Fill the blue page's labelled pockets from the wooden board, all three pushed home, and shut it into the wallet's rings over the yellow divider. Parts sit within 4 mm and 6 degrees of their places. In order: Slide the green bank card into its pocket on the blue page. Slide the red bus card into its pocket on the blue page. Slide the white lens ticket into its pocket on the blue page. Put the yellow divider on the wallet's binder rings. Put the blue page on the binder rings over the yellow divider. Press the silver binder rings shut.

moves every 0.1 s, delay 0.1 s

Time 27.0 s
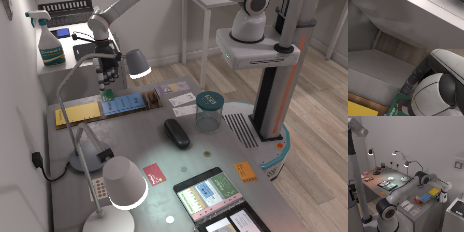C541 R417695525509563423489577562002t521550677i523583678m509562605r486557593l469555584e510578568

R500499502
hold
hold
hold
R506498503
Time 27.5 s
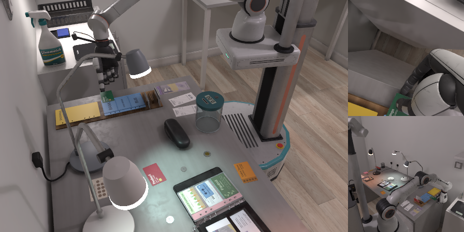C541 R417695525509563423489577562002t521550677i523583678m509562605r486557593l469555584e510579568

R511498505
R510498501
R506498495
R505499488
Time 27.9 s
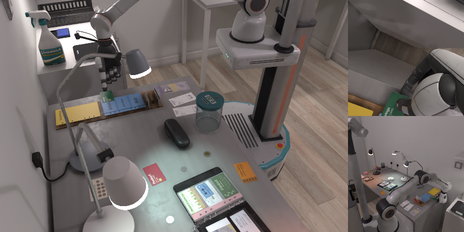C541 R420694526509563423489578562002t521550677i523583678m509562605r486557593l469555584e512575568

R506498485
R507498483
R507498484
R506499485
